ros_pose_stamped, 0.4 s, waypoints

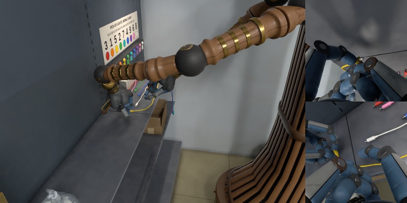R 723 134 1079, 76 20 -62, -58 -24 -78, 0, tips 0 26 138, 20 0 179, 0 -22 90, -20 0 179. L 797 236 1022, -21 -38 -90, 88 33 -34, 0, tips 0 -28 138, 13 0 158, 0 22 90, -14 0 159. Base. Camera 399 1190 1641, 24 -84 -48, -97 -24 -5
right_pose: {position: {x: 0.7228, y: 0.1339, z: 1.0788}, orientation: {x: -0.737, y: 0.518, z: -0.280, w: 0.333}}
right_gripper: {position: 0.0000}
right_thumb: {thumb_x: 0.0000, thumb_y: 0.0264, thumb_z: 0.1383}
right_index: {index_x: 0.0200, index_y: -0.0003, index_z: 0.1788}
right_middle: {middle_x: 0.0000, middle_y: -0.0222, middle_z: 0.0900}
right_ring: {ring_x: -0.0196, ring_y: -0.0003, ring_z: 0.1793}
left_pose: {position: {x: 0.7970, y: 0.2361, z: 1.0222}, orientation: {x: 0.538, y: 0.814, z: -0.219, w: 0.017}}
left_gripper: {position: 0.0000}
left_thumb: {thumb_x: 0.0000, thumb_y: -0.0284, thumb_z: 0.1377}
left_index: {index_x: 0.0129, index_y: -0.0001, index_z: 0.1579}
left_middle: {middle_x: 0.0004, middle_y: 0.0218, middle_z: 0.0904}
left_ring: {ring_x: -0.0137, ring_y: 0.0002, ring_z: 0.1592}
base: {forward: 0.0000, left: 0.0000, turn_left: 0.000}

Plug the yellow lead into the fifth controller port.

right_pose: {position: {x: 0.7320, y: 0.1914, z: 1.0396}, orientation: {x: -0.774, y: 0.439, z: -0.224, w: 0.398}}
right_thumb: {thumb_x: 0.0000, thumb_y: 0.0276, thumb_z: 0.1362}
right_index: {index_x: 0.0200, index_y: -0.0002, index_z: 0.1788}
right_middle: {middle_x: 0.0000, middle_y: -0.0224, middle_z: 0.0930}
right_ring: {ring_x: -0.0195, ring_y: -0.0003, ring_z: 0.1793}
left_pose: {position: {x: 0.7970, y: 0.2359, z: 1.0222}, orientation: {x: 0.537, y: 0.815, z: -0.218, w: 0.016}}
left_thumb: {thumb_x: 0.0000, thumb_y: -0.0318, thumb_z: 0.1305}
left_index: {index_x: 0.0094, index_y: -0.0001, index_z: 0.1553}
left_middle: {middle_x: 0.0004, middle_y: 0.0223, middle_z: 0.0943}
left_ring: {ring_x: -0.0101, ring_y: 0.0002, ring_z: 0.1566}
base: {forward: 0.0000, left: -0.0001, turn_left: 0.000}
